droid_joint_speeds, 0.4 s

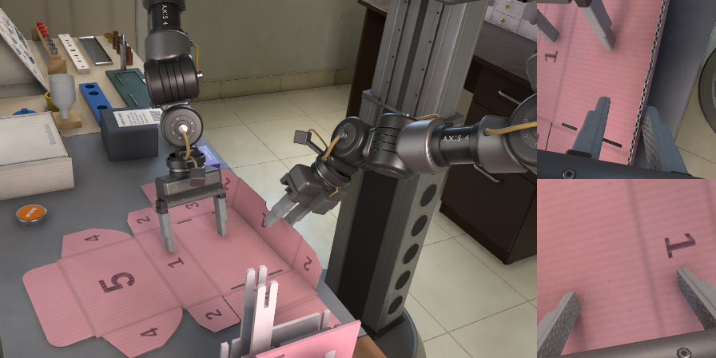R joints 62 4 -123 64 -29 -4 69, 479 -4 17, 4 34 -94, 99 -12 0, 96. L joints 40 35 -103 108 -5 -48 11, 368 94 70, 38 -39 -84, -89 11 -45, 33. Torso joints 899. Base. Camera 962 666 668, -59 -61 -53, -76 65 10

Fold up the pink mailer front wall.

[0.00, 0.00, 0.00, 0.00, 0.00, 0.00, 0.00, 0.13, 0.22, -0.15, 0.20, -0.25, -0.94, 0.37, 0.75, 0.71, 0.000, 0.000, 0.000, 0.000]
